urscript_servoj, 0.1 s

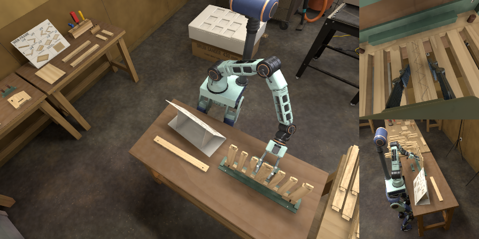R joints -80 52 -13 93 -71 45 133, 434 493 163, 82 -3 -58, 4 100 0, 55. Torso joints 364. Base. Camera 956 412 1353, -42 -37 -83, -53 84 -11
servoj([-1.3936, 0.9035, -0.2204, 1.6298, -1.2406, 0.7935, 2.3192])
rq_move(153)
set_torso([0.364])
set_base([0.000, 0.000, 0.0000])

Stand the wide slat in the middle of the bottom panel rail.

servoj([-1.3930, 0.9043, -0.2201, 1.6332, -1.2407, 0.7891, 2.3220])
rq_move(129)
